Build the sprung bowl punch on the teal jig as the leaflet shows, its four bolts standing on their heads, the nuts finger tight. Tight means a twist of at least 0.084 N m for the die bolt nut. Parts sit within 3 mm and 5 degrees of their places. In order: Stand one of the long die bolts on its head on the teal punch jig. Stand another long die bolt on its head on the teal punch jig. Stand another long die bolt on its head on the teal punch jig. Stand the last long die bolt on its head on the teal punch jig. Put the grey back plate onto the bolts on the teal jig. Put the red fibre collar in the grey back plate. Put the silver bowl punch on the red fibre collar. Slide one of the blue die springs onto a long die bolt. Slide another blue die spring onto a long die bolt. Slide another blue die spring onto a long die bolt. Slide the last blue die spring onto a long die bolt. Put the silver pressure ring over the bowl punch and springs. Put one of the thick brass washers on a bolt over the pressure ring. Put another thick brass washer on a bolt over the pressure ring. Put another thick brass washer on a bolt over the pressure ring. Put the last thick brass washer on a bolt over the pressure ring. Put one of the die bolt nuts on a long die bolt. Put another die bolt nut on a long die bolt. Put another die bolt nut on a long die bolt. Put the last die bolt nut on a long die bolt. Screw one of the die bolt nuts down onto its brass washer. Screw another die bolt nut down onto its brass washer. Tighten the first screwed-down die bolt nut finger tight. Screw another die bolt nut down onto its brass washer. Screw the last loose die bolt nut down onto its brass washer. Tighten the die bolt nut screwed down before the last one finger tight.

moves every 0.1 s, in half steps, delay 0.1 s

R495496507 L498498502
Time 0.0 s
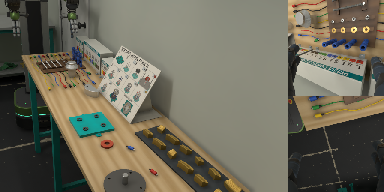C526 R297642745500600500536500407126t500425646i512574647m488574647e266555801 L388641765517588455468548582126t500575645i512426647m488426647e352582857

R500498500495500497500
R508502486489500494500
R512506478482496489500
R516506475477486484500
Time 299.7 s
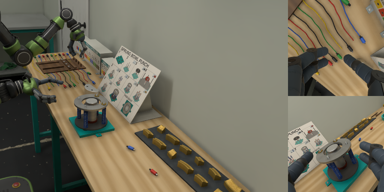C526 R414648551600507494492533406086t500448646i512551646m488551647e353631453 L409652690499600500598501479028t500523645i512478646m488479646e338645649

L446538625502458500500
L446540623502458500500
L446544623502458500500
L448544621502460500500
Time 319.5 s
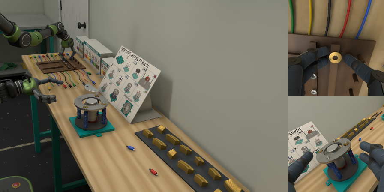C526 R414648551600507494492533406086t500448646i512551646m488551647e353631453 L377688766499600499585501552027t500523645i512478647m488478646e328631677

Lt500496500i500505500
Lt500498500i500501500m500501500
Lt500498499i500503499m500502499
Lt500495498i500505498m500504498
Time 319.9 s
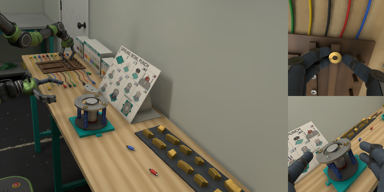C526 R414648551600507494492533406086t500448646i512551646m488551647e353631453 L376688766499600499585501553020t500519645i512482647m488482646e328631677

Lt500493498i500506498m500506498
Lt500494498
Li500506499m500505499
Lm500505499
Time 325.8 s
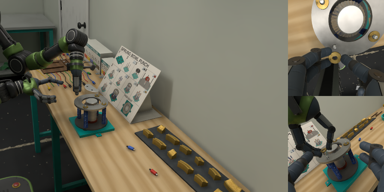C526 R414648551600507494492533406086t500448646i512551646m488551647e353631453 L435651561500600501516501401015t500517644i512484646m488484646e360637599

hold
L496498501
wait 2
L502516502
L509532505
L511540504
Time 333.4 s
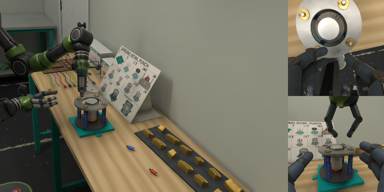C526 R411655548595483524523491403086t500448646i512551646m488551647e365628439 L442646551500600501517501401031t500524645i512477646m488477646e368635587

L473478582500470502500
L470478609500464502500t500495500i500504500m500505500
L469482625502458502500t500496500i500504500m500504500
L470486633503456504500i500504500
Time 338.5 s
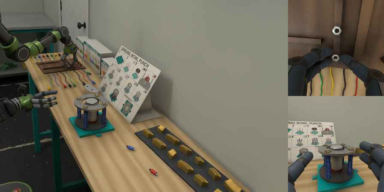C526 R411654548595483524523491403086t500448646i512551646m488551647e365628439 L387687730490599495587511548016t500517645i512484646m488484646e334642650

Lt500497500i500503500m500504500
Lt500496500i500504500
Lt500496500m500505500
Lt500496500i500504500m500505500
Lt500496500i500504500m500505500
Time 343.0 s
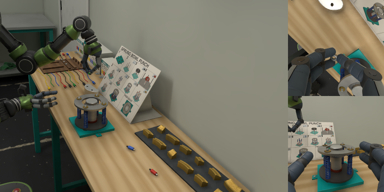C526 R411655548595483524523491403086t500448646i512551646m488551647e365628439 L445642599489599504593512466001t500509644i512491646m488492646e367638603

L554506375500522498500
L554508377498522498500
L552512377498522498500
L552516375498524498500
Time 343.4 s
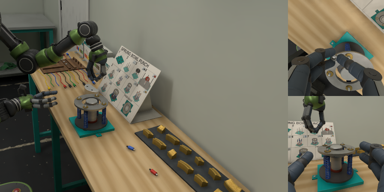C526 R411655548595483524523491403086t500448646i512551646m488551647e365628439 L455644578489599505588512454001t500509644i512491646m488492646e373632594

L552520377500524498500
L551522382500522498500
L544524399500520498500
L531522422498514498500
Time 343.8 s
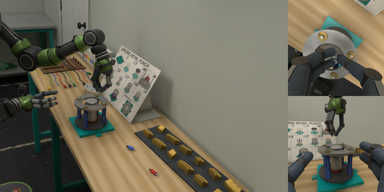C526 R411655548595483524523491403086t500448646i512551646m488551647e365628439 L464648557490599507581512443001t500509644i512491646m488492646e378624585

L520518450498510498500
hold
hold
hold
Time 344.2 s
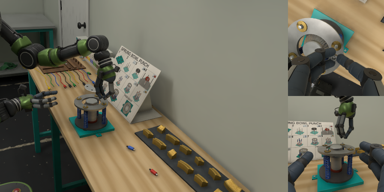C526 R411655548595483524523491403086t500448646i512551646m488551647e365628439 L467650551491599507579512439001t500509644i512491646m488492646e380621582

hold
hold
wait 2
L494498503
hold
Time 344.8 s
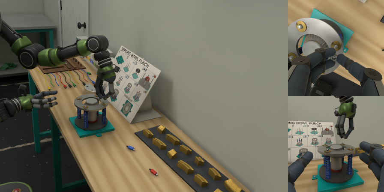C526 R411655548595483524523491403086t500448646i512551646m488551647e365628439 L467650551491599507579511439001t500509644i512491646m488492646e380621582

Li500508496m500506498
hold
hold
L501512506t500495498i500506497m500505498
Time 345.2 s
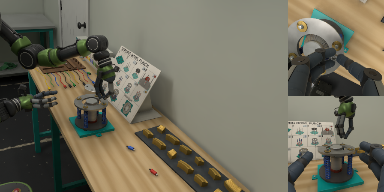C526 R411655548595483524523491403086t500448646i512551646m488551647e365628439 L466650551491599507579511439001t500509644i512491645m488492646e379621582

L506526511t500496499i500505498m500504499
L506534513
L504530510
L501522506
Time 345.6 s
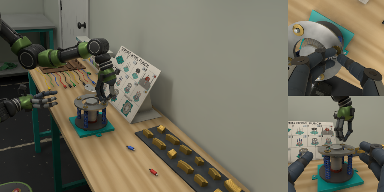C526 R411655548595483524523491403086t500448646i512551646m488551647e365628439 L468655553491599507579511439002t500510645i512491645m488492646e379622583

L498514502
L498508500
hold
hold
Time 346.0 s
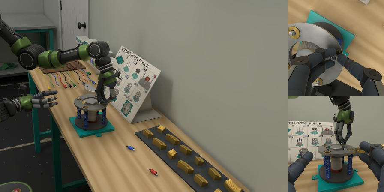C526 R411655548595483524523491403086t500448646i512551646m488551647e365628439 L468657553491599507579511439001t500510645i512491645m488492647e379623583

L496500501502536500500t500494498i500506498m500506498
L494500499502572500500t500493497m500506497
L494500499500602500500t500492497i500507497m500507497
L494500499498610500500t500491496i500508497
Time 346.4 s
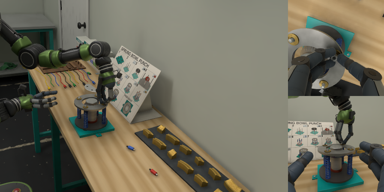C526 R411655548595483524523491403086t500448646i512551646m488551647e365628439 L467657553494599510555512418001t500510645i512491646m488493646e380621584

L494500499498610500500
L494498499498604500500
L494494499498574500500
L496490501
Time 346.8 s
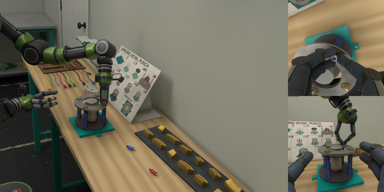C526 R411655548595483524523491403086t500448646i512551646m488551647e365628439 L467657553500599511499511401000t500509645i512491646m488492646e385615585

hold
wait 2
L496496501t500494498i500506498m500506498
L498498500t500498499i500502499m500502499
Lt500501500i500499500m500499500
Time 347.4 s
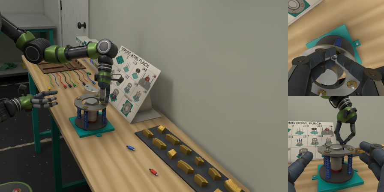C526 R412655548595483524523491403086t500448646i512551646m488551647e365628439 L467657553500599511494511401001t500510645i512491646m488492647e385615585

Lt500502500i500498500m500498500
L496500501t500503500i500497500m500497500
Lt500504500i500496500m500496500
Lt500504500i500494500m500493500
Lt500503500m500493499
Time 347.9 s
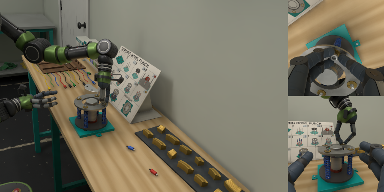C526 R411655548595483524523491403086t500448646i512551646m488551647e365628439 L467657553500599511494511401009t500514645i512487646m488488647e385615585

L496494501t500502500i500498500m500496500
L496474501502502498500m500499500
L493450507502500498500
L484438537502488500500
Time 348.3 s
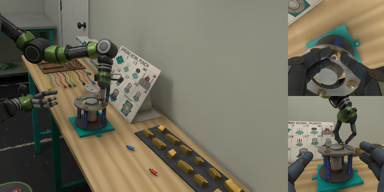C526 R412655548595483524523491403086t500448646i512551646m488551647e365628439 L467655553501599511493511401016t500517645i512484646m488483646e385615585

L472440576502472502500
L466454609502462502500
L465466628502458502500
L467476636502456502500
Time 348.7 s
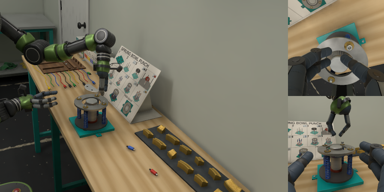C526 R411655548595483524523491403086t500448646i512551646m488551647e365628439 L463646565499599512509513401016t500517645i512484646m488484646e382621592

L467482638502456502500
L467488636502458502500
L465492636502458502500
L462494634502460502500
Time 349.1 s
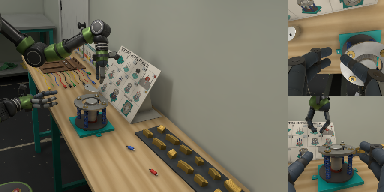C526 R411655548595483524523491403086t500448646i512551646m488551647e365628439 L458643588495599512533513407016t500517645i512484646m488484646e378627602

L458496635502460502500
L456498635500460500500
L454500634500460500500
L452502632502460500500
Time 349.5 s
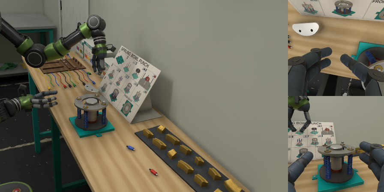C526 R411655548595483524523491403086t500448646i512551646m488551647e365628439 L451643612492599511555514417016t500517645i512484646m488484646e373632613

L450504632502462502500
L447508631502462502500
L445510631500462502500
L441512628500462500500
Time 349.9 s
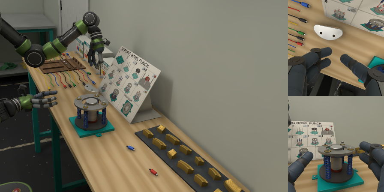C526 R411655548595483524523491403086t500448646i512551646m488551647e365628439 L443644634489599509572514432016t500517645i512484646m488484646e367635622

L439514628502462500500
L437514627502462500500
L436518625502462500500
L434518623502462500500
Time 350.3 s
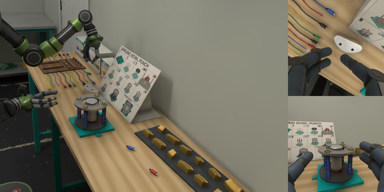C526 R411655548595483524523491403086t500448646i512551646m488551647e365628439 L433646656487599507585515450016t500517645i512484646m488484646e360637631

L434522621502462500500
L430524622500462500500
L429526620500462500500
L427528618500462500500
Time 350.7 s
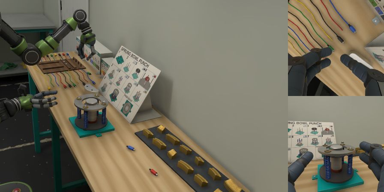C526 R411655548595483524523491403086t500448646i512551646m488551647e365628439 L422650677486599504595514471016t500517645i512484646m488484646e353639638

L427530616502462500500
L424534613502460500500
L422536611502460500500
L419538609502462500500
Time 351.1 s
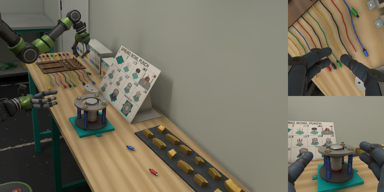C526 R411655548595483524523491403086t500448646i512551646m488551647e365628439 L410656697486599500599514493016t500517645i512484646m488484646e347640645

L419540609502462498500
L421544607502462498500
L421546605502460498500
L420550603502460500500
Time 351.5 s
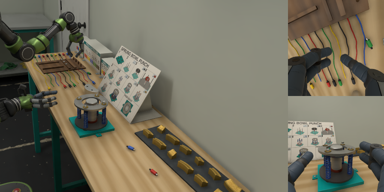C526 R411654548595483524523491403086t500448646i512551646m488551647e365628439 L397663715487599497598513516016t500517645i512484646m488484646e340639650

L420554601502460500500
L428560598504462499500
L438562590504464497500
L459560568504474497500
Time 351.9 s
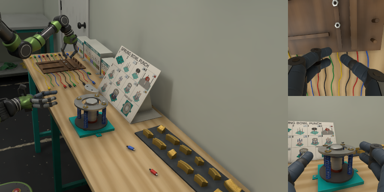C526 R411654548595483524523491403086t500448646i512551646m488551647e365628439 L384673733488599495591513538016t500517645i512484646m488484646e335638656

L479552542502484498500
L493532519502492500500
hold
hold
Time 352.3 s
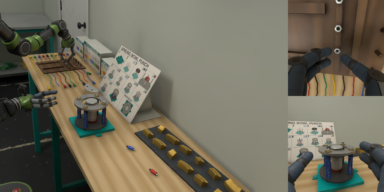C526 R411654549595483524523491403086t500448646i512551646m488551647e365628439 L380681741490599494587512548016t500517645i512484646m488484646e334636658

hold
hold
hold
hold
L499498496
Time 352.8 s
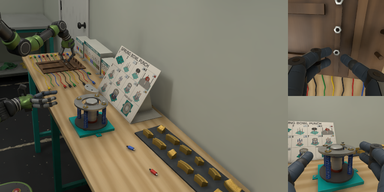C526 R411654548595483524523491403086t500448646i512551646m488551647e365628439 L380681741490599495587512548016t500517645i512484646m488484646e334637658

hold
hold
L500498498
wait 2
L498514498
L498528498
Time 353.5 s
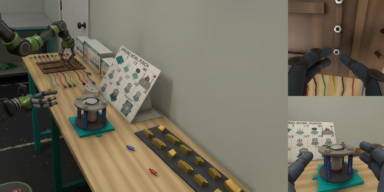C526 R411654548595483524523491403086t500448646i512551646m488551647e365628439 L380681740489599495587512548016t500517645i512484646m488484646e334637658

L498536498
L498530498
L498520498
L498508498
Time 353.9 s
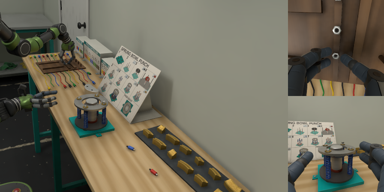C526 R411654548595483524523491403086t500448646i512551646m488551647e365628439 L380687740489599494587512548016t500517645i512484646m488484646e333637657

hold
hold
Lt500496500i500504500m500505500
hold
Lt500496500i500504500m500505500
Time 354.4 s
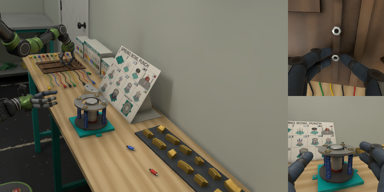C526 R411654548595483524523491403086t500448646i512551646m488551647e365628439 L380688740490599495587512548012t500515645i512486646m488486647e333637657

Lt500496500i500504500m500505500
Lt500501500i500499500m500505500
Lt500498499i500502499m500502499
Lt500494497i500505498m500504498
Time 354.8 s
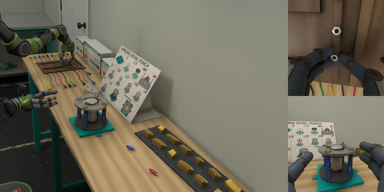C526 R411654548595483524523491403086t500448646i512551646m488551647e365628439 L380687740489599495587512548008t500513646i512487647m488489647e333637657

Lt500489495i500508497m500507496
Lt500490496
Lt500493498i500506498
Lt500498500i500504499m500504499
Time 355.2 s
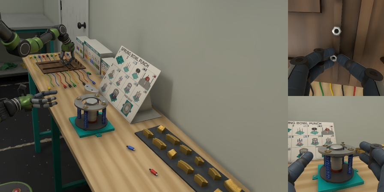C526 R411654548595483524523491403086t500448646i512551646m488551647e365628439 L380687740490599495587512548002t500509643i512489646m488490646e333637657

Lt500497499i500505498m500505498
Lt500495498i500506498m500506498
hold
L500498498t500494498i500507498m500507498
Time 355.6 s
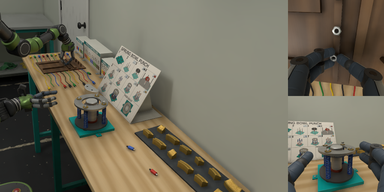C526 R411654548595483524523491403086t500448646i512551646m488551647e365628439 L380687740490599495587512548002t500509644i512490646m488491646e333637657

L500478498
L501452494500502498500
L513428467500506498500t500493497
L526418437500512500500
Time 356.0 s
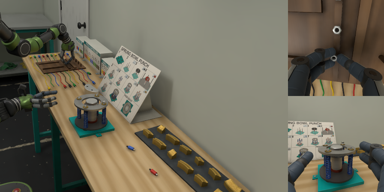C526 R411655549595483524523491403086t500448646i512551646m488551647e365628439 L381683740490599495587511547001t500509644i512491646m488492646e334637657

L539422406500516500500
L546428391500518500500
L551434384500520500500
L551438384498520500500
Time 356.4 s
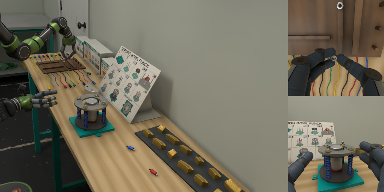C526 R411654548595483524523491403086t500448646i512551646m488551647e365628439 L387670725490599496591511539001t500509644i512491646m488492646e336642649

L551442382498522500500
L550444380498522500500
L552448377498522500500
L554450379498522500500
